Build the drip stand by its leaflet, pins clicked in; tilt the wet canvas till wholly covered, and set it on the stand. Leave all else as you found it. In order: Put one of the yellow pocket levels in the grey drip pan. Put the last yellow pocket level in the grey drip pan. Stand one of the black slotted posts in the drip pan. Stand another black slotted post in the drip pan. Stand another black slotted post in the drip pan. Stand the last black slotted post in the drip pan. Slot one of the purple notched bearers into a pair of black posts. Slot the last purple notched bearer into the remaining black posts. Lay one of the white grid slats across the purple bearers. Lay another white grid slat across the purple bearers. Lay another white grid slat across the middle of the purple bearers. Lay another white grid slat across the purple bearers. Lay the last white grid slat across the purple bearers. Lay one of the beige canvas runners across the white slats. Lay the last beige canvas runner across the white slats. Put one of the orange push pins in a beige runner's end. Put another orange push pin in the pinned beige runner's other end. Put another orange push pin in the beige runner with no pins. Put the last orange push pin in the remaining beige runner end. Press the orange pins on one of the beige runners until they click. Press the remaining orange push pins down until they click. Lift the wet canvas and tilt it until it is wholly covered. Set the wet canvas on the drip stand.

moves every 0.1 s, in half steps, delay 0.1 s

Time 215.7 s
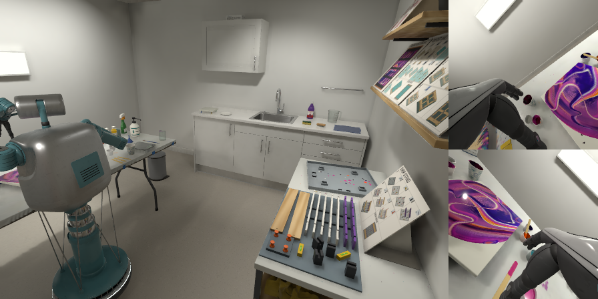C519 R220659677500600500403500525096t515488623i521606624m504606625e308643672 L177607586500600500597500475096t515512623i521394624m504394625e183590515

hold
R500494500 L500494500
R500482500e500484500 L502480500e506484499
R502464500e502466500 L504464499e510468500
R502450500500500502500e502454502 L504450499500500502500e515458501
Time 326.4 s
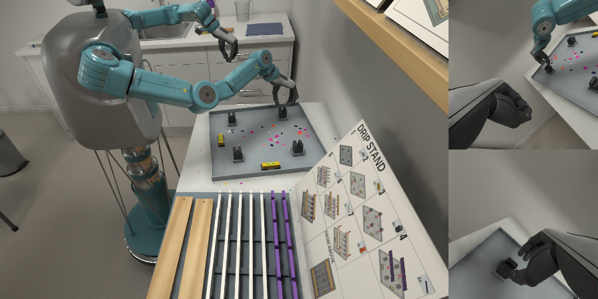C539 R549641492498600502600502505026t515525625i521566626m504565626e473602440 L496612543500600500401500514000t514458623i521450625m504451624e429576605

R489440406509502509500t500505500
R486448383512502514500t500502499i500497499m500499499
R484470371514502516500t500507498i500494498m500497499e495510397
R482488367514502518500t500501500i500499500m501500500
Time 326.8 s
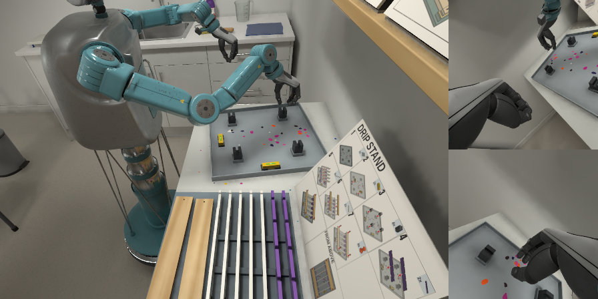C539 R546630471490599510599509504017t516530624i521562625m504563625e473605421 L496612543500600500401500514000t514458623i521450625m504451624e429576605

R482498365514504518500i500501500m500501500
R484500365514504516500i500503501
R482500365512504514500
R482502365511504511500
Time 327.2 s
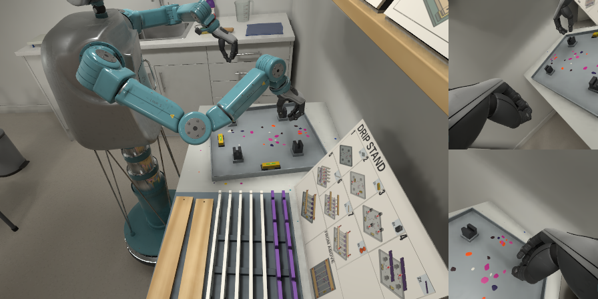C539 R542630443480596520598519503018t515530625i521563625m504563625e468607402 L496612543500600500401500514000t514458623i521450625m504451624e429577605

R482500367509504509500
R482502369505502507500
R480500369501502504500
R480500369500504502500
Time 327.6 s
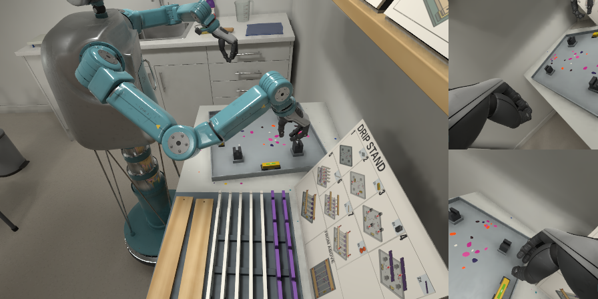C539 R538630416476594525597524502019t515530625i521564626m504564625e460605387 L496612543500600500401500514000t514458623i521450625m504451624e429577605

R480500369496504498500
R480500369493502495500
R480500371491502491500
R480500371489504489500
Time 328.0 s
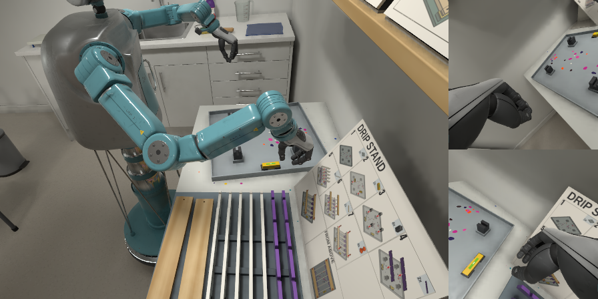C539 R534630385482596521598519499019t515530625i521564626m504564625e452602375 L496612543500600500401500514000t514458623i521450625m504451624e429576605

R477500372485504488500
R477498372483504488500
R479500373482504486500
R479502373482504484500
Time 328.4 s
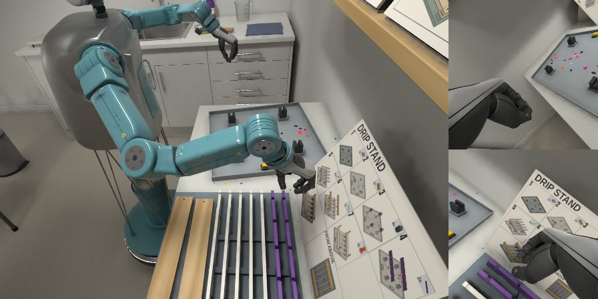C539 R530630361490599512599511495019t515530625i521564626m504564625e442598366 L496612543500600500401500514000t514458623i521450625m504451624e429576605

R479514378484502486500
R481528389485502488500
R485544411489502493500
R490550436493502495500
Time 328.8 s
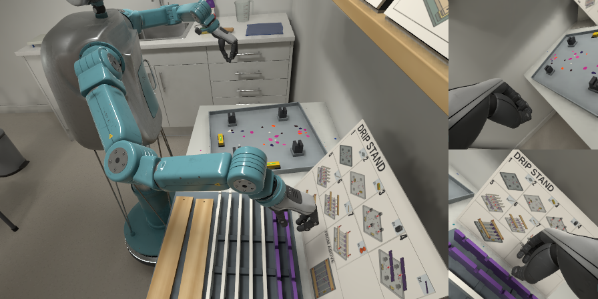C539 R526635338499600502600501493019t515530625i521564626m504564625e437597363 L496612543500600500401500514000t514458623i521450625m504451624e429577605

R494542465
R498526486
hold
hold
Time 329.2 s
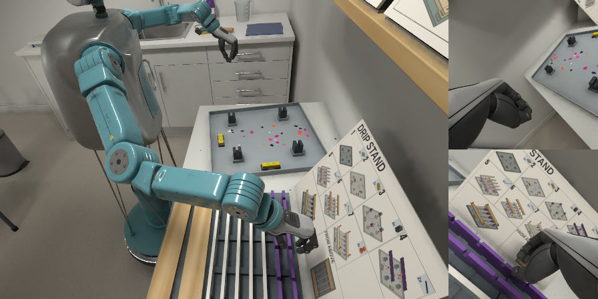C539 R526641333500600501600500492019t515530625i521564626m504564625e438598364 L496612543500600500401500514000t514458623i521450625m504451624e429576605

hold
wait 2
R502514500498502500500
R502528498
R502540500
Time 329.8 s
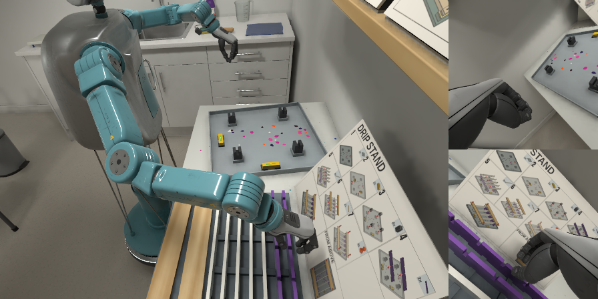C539 R526643333500600500600500492019t515530625i521564626m504564625e438599364 L496612543500600500401500514000t514458623i521450625m504451624e429576605

R502542500
R502540500498500498500
R500532500
R500520500
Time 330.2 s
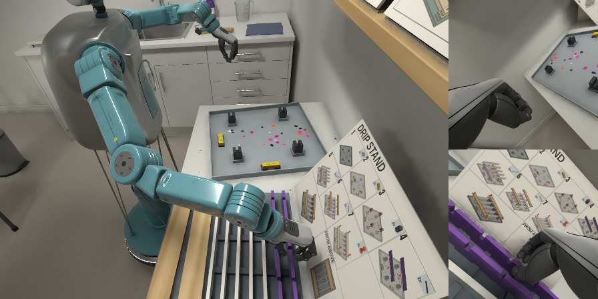C539 R526651333501600499600499492019t515530625i521564626m504564625e438602366 L496612543500600500401500514000t514458623i521450625m504451624e429576605

hold
R500500500
hold
hold
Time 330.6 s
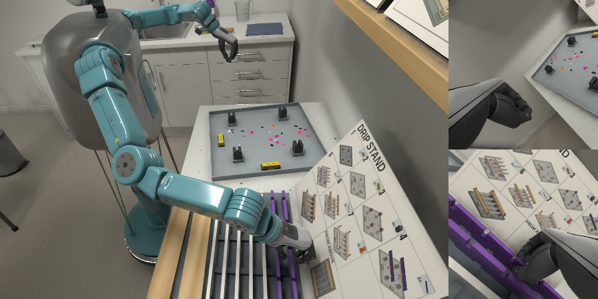C539 R526653333501600499600499492019t515530625i521564626m504564625e439602366 L496612543500600500401500514000t514458623i521450625m504451624e429576605

Rt500509499i500492498m500495500
hold
Rt500509499i500492498m500495500
Rt501507499i500493498m500495500
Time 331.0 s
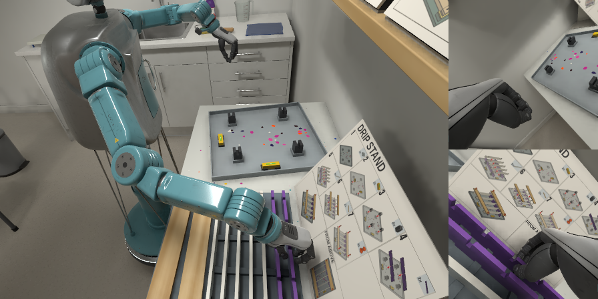C539 R526653333501600499600499491007t515536624i521557624m504559625e439602366 L496612543500600500401500514000t514458623i521450625m504451624e429576605

Rt501509498i500493498m500495500
Rt501510498i500493498
Rt500511498i499492498m500495500
Rt500513497i499491497m500494500
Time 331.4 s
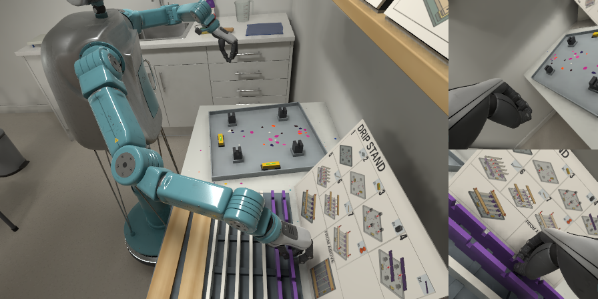C539 R526653333501600499600499491004t516537625i522556624m504556626e438602366 L496612543500600500401500514000t514458623i521450625m504451624e429576605

Rt500517495i498490496m501494499
Rt500518494m501493497
hold
hold
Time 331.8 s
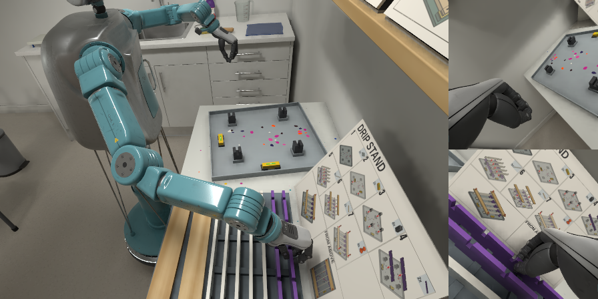C539 R526652333501600499600499492003t515538625i520555624m504555627e438602366 L496612543500600500401500514000t514458623i521450625m504451624e429576605

R500498498
R500492498
R500472500
R502450500
R502428502
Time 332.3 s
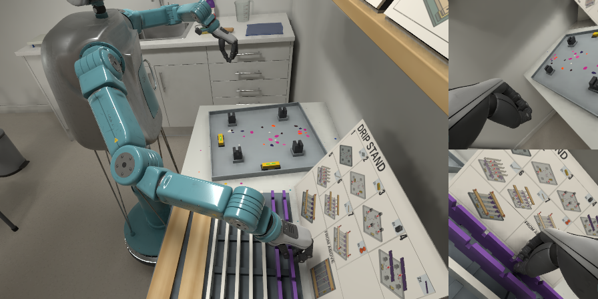C539 R526647333501600499600499492003t515538625i520555624m504555627e438601365 L496612543500600500401500514000t514458623i521450625m504451624e429576605

R507414505
R518406516
R531404530
R548404548502498500500
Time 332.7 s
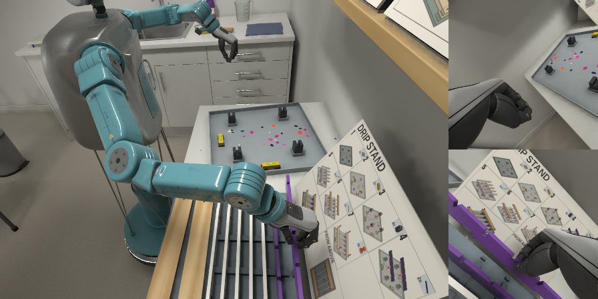C539 R529631335501600499600499491003t515538625i520555624m504555627e440594363 L496612543500600500401500514000t514458623i521450625m504451624e429576605

R563404564502496500500
R571404577502496500500
R574404586502496500500
R573406594502496500500
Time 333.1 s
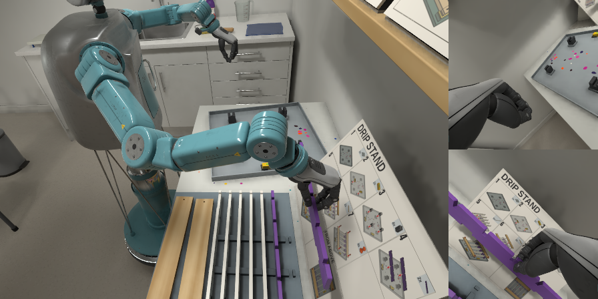C539 R542612349500600500600500494003t515538625i520555624m504555627e456586370 L496612543500600500401500514000t514458623i521450625m504451624e429576605

R568410599500494500500
R562424602500494498500
R556442606
R547466609502496498500
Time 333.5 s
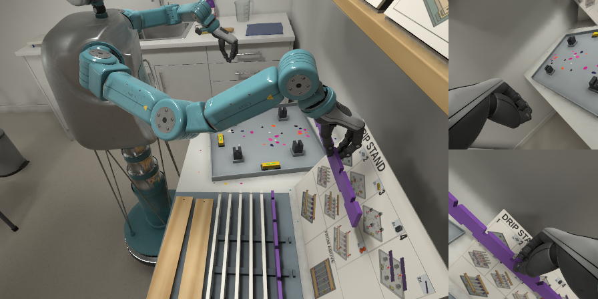C539 R555595370500600501600500497003t515538625i520555624m504555627e469577383 L496612543500600500401500514000t514458623i521450625m504451624e429576605

R543484612502494500500
R534496613500494500500
R526498614500496500500
R516500617502496500500
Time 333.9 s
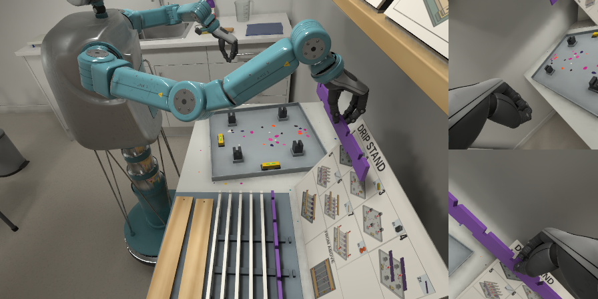C539 R563592393500600501600500501003t515538625i520555625m504555627e476576394 L496612543500600500401500514000t514458623i521450625m504451624e429576605

R508500618502494500500
R500504619502494500500
R494508618502494500500
R486522617
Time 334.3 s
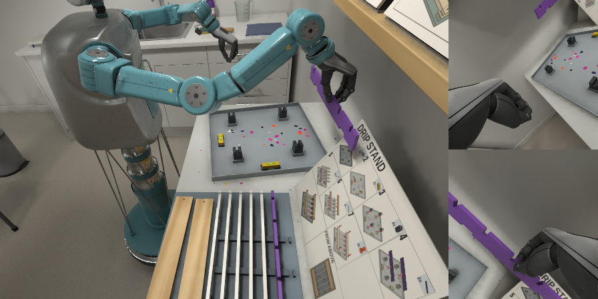C539 R564592417500600502600500504003t515538625i520555625m504555627e479580404 L496612543500600500401500514000t514458623i521450625m504451624e429576605

R480536616502496500500
R472558615502494500500e494552532
R466574611e489558527
R463586602502496500500
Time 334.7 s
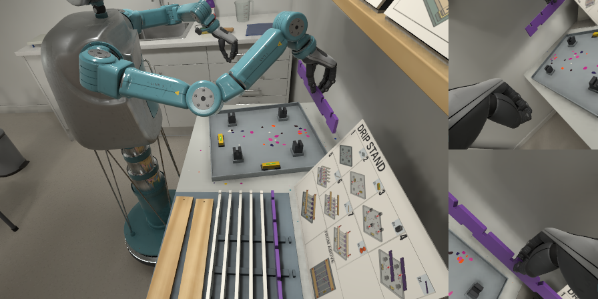C539 R560602442500600502600500508003t515538625i520555624m504555627e478590411 L496612543500600500401500514000t514458623i521450625m504451624e429576605

R464590592502496500500
R471594573
R478594552500498502500
R486588529
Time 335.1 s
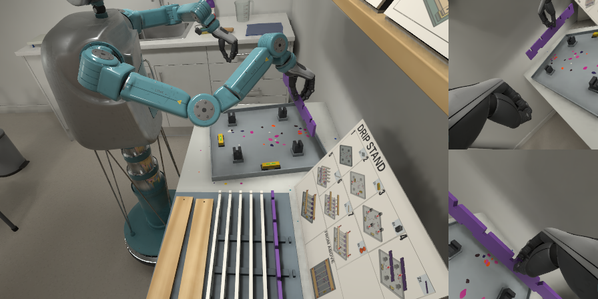C539 R553621459500600503600500509003t515538625i520555624m504555627e474602416 L496612543500600500401500514000t514458623i521450625m504451624e429576605

R492578513
R498562504
R500546502
R500526500
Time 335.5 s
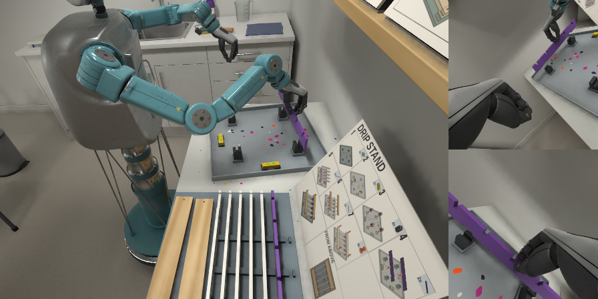C539 R551636462499600502600501510003t515538625i520555624m504555627e471608417 L496612543500600500401500514000t514458623i521450625m504451624e429576605

R500512500
hold
hold
hold
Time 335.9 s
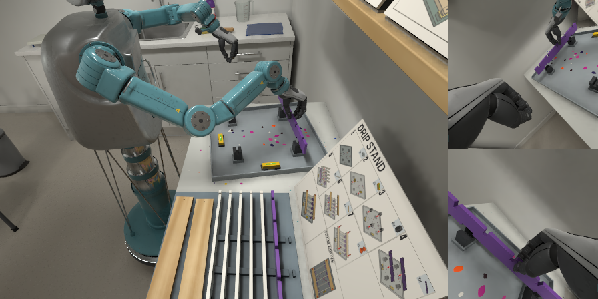C539 R552639462499600503600501510003t515538625i520555624m504555627e470608417 L496612543500600500401500514000t514458623i521450625m504451624e429576605

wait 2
R500502500
R500502500496500500500
R498504502494502499500
R500504502
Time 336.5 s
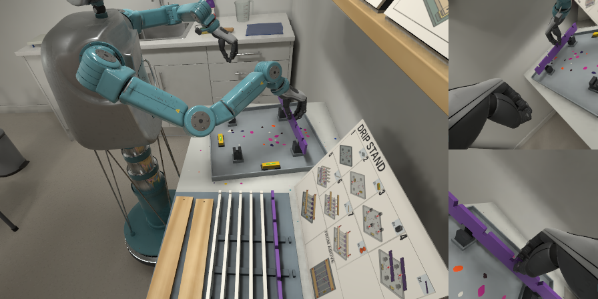C539 R552639462499600500600501509003t515538625i520555624m504555627e470608418 L496612543500600500401500514000t514458623i521450625m504451624e429576605

R500506502
R500508500
R498510500
R500512500
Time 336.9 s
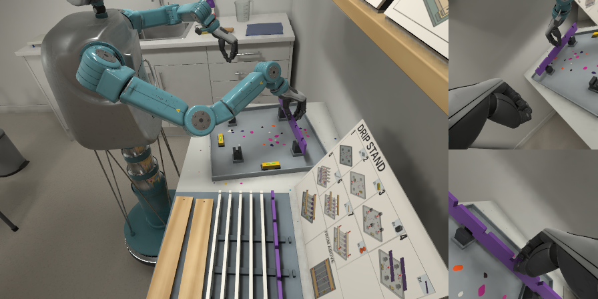C539 R551640462499600500600501509003t515538625i520555624m504555627e470609418 L496612543500600500401500514000t514458623i521450625m504451624e429576605

R500512500
R500516500
R500516500
R500516500
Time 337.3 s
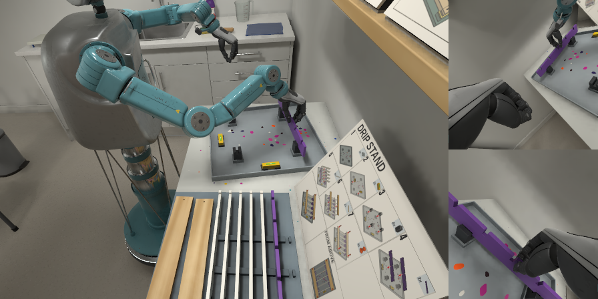C539 R551644462499600500600501509003t515538625i520555624m504555627e469610418 L496612543500600500401500514000t514458623i521450625m504451624e429576605

R500516500
R500518500
hold
hold
